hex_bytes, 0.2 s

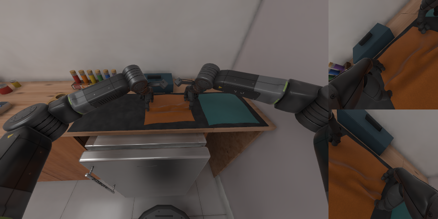R 134 385 464, 0 100 -5, -7 5 100, 62, tips 15 8 124, 24 85 126, 6 86 125, -10 40 66, -21 39 60. L -81 384 451, -1 100 -5, -8 -5 -100, 62, tips 15 -8 124, 24 -85 125, 6 -85 125, -10 -40 66, -22 -39 60. Base. Head 0 36. Camera 415, 0 68 73, 100 0 0

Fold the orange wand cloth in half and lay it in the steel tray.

7FD80380E80080080058E8008008008008008008008008008008008008008008008017FD80E8008008005A4800800800800800800800800800800800800800800800800800800800800
